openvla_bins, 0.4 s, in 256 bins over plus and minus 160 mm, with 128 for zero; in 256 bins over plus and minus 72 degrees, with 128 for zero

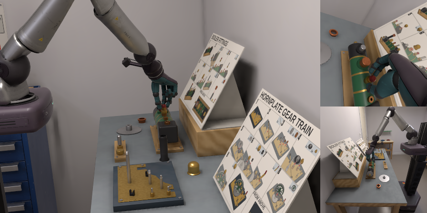R 9 -6 1658, 6 97 26, 53 -24 81, 24, tips 15 27 124, 24 66 125, 6 67 125, -10 40 66, -22 39 60. Base. Camera 584, -6 -96 -27

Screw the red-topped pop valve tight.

130 127 127 124 52 107 65 128 128 128 128 128 128 128 128 128 128 128 128 128 128 128 128 128 128
